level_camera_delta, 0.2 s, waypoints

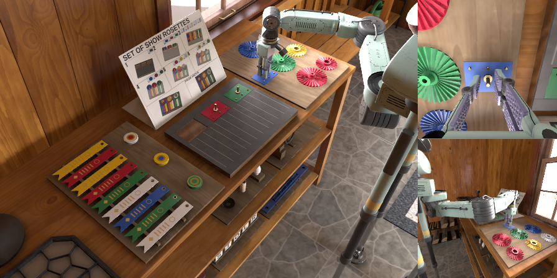R 236 1096 1442, 0 100 0, -65 0 -76, 28. Base. Camera 1132, 0 72 69, 100 0 0

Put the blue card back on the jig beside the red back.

R500505500500500500500
